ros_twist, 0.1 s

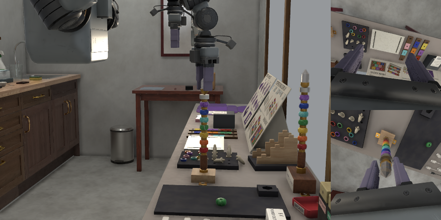R 415 20 1105, 0 0 -100, 48 -88 0, 33. L 295 445 1233, 0 0 -100, 0 100 0, 94. Base. Camera 409 -1334 1242, -9 98 -15, 100 9 0

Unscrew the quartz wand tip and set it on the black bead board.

right_twist: {linear: {x: 0.000, y: 0.000, z: 0.000}, angular: {x: 0.01, y: 0.00, z: -2.14}}
right_gripper: {position: 0.033}
left_twist: {linear: {x: 0.000, y: 0.000, z: 0.000}, angular: {x: 0.00, y: 0.00, z: 0.00}}
left_gripper: {position: 0.094}
cmd_vel: {linear: {x: 0.000, y: 0.000}, angular: {z: 0.00}}
